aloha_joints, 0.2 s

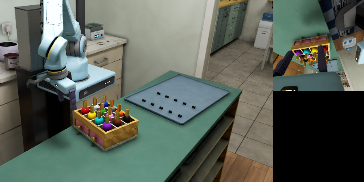R joints 64 36 17 92 -22 68 -142, 394 -409 1046, 3 14 -99, -97 25 0, 72. Torso joints 580. Base. Camera 1105 -1088 1524, -47 78 -41, 84 54 7
[1.117, 0.625, 0.290, 1.613, -0.391, 1.185, -2.480, 0.99, 0.580, 0.000, 0.000, 0.000]

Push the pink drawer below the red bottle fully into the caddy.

done
